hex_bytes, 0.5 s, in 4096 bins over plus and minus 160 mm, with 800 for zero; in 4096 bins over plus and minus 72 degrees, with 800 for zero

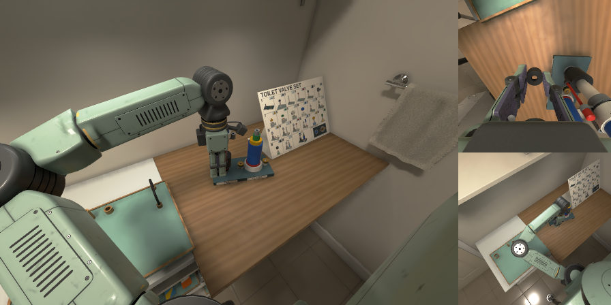R -37 378 378, 0 100 -1, -23 1 97, 28. Base. Camera 1342, 0 64 76, 100 0 0

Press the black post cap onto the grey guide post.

36AA7D575800800800D8C800800800
